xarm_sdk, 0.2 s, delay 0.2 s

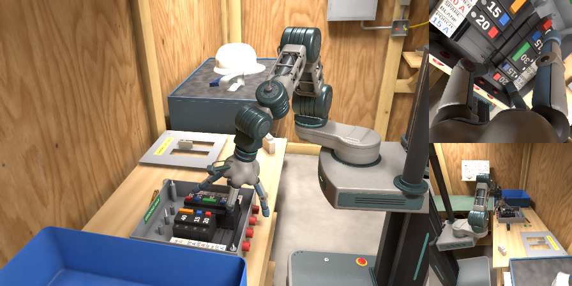R 442 275 84, 24 -3 -97, -11 -99 1, 38, tips 0 -28 156, 109 0 150, 0 28 156, -98 0 156. Base. Camera 331 1069 704, 17 -87 -47, -99 -16 -6
arm.set_servo_cartesian([442.0, 274.5, 83.6, 179.6, -13.8, -6.1])
arm.set_gripper_position(200)
arm.move_thumb(0.0, -28.3, 155.8)
arm.move_index(109.1, 0.0, 150.2)
arm.move_middle(0.0, 28.3, 156.2)
arm.move_ring(-98.3, 0.0, 155.7)
base.move(0.0, 0.0, 0.0)

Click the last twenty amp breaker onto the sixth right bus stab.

arm.set_servo_cartesian([442.9, 274.1, 86.1, 179.9, -13.9, -6.2])
arm.set_gripper_position(137)
arm.move_thumb(0.0, -28.9, 155.2)
arm.move_index(108.9, 0.0, 150.3)
arm.move_middle(0.0, 27.9, 155.6)
arm.move_ring(-98.8, 0.0, 155.5)
